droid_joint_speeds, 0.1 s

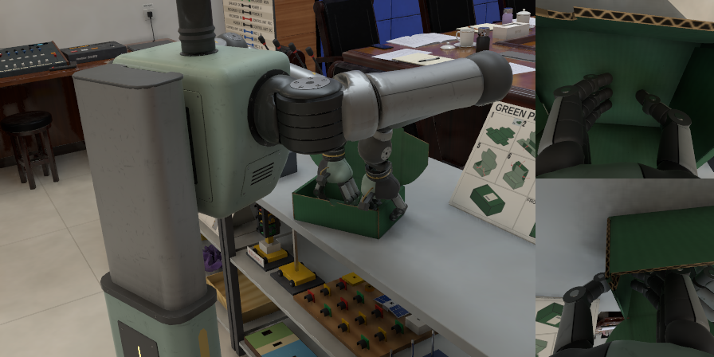R joints 94 30 -118 113 -54 -28 70, 533 -100 41, 39 11 -92, -13 99 6, 18, tips 0 -19 144, 23 18 145, 0 17 145, -23 15 145. L joints 92 14 -114 88 -65 2 81, 529 49 20, 1 -1 -100, -13 99 -1, 33, tips 0 25 144, 23 -26 146, 0 -26 146, -23 -26 146. Torso joints 731. Base. Camera -689 -826 738, 68 62 -38, 65 -75 -7

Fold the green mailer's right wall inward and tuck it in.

[-0.02, -0.01, -0.04, 0.05, -0.01, -0.18, 0.00, 0.99, 0.000, 0.013, -0.005, 0.000, -0.010, -0.003, 0.000, -0.011, -0.003, 0.000, 0.000, 0.000, 0.00, -0.01, 0.00, 0.00, 0.00, 0.00, 0.00, 0.73, 0.000, 0.000, 0.000, 0.000, 0.000, 0.000, 0.000, 0.000, 0.000, 0.000, 0.000, 0.000, 0.000, 0.000, 0.000, 0.00]
